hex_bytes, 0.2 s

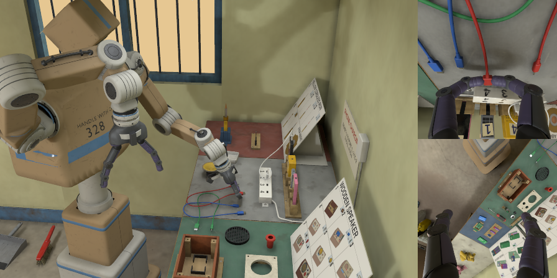R -197 603 928, 0 100 0, 87 0 49, 126, tips 0 -74 146, 0 74 147. L 115 1032 1432, 43 90 4, -13 2 99, 11, tips 0 14 129, 0 -13 130. Base. Camera 1854, 0 48 88, 100 1 0

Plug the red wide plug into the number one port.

8008008008008008000008008008008008008007688357188277A465AFFF8008007FD800807804800800800
